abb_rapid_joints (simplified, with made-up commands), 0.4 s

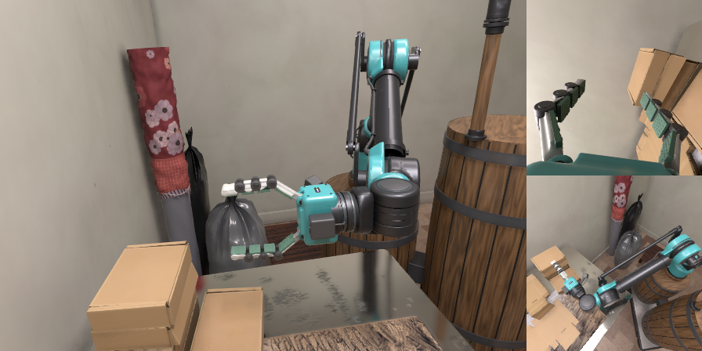R joints -110 50 118 91 -71 -1, 138 862 282, 78 63 -2, -2 -2 -100, 100. Camera -180 1179 535, 57 -73 -37, -80 -59 -7
MoveAbsJ [-110.1,49.7,118.3,91.4,-71.1,-0.6], v10, fine, tool0;
g_MoveTo 99.6;

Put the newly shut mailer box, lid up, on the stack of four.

Stop;
